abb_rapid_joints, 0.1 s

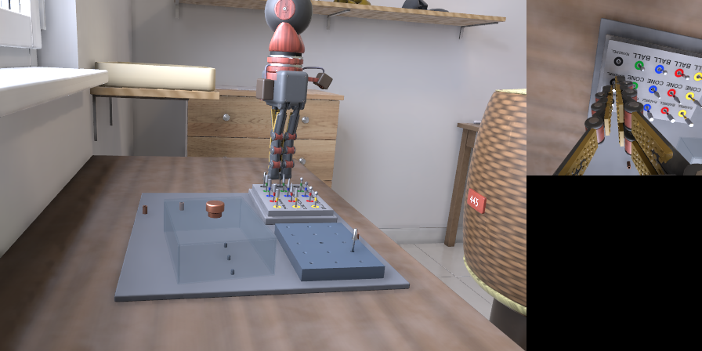R joints 9 22 40 94 1 24 -36, 538 -77 65, 0 1 -100, -44 90 1, 4. Torso joints 254. Camera 546 726 251, 2 -97 -24, -100 -4 6
MoveAbsJ [9.0,21.5,40.2,93.5,1.3,24.4,-36.3], vmax, fine, tool0;
g_MoveTo 3.7;
Set_torso [254.3];

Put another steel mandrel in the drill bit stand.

MoveAbsJ [9.0,21.7,40.3,93.5,1.3,24.4,-36.3], vmax, fine, tool0;
g_MoveTo 13.7;
